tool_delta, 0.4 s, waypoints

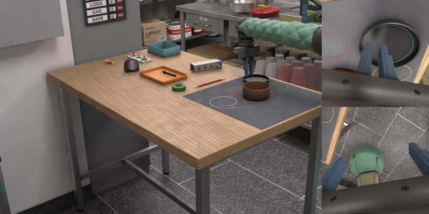R 612 405 1944, 0 100 0, 22 0 98, 110. L 365 637 1865, 7 97 -23, 96 0 29, 12. Camera 676, -2 39 92, 100 5 0

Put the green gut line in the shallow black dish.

R499500500 L461506429500518500549
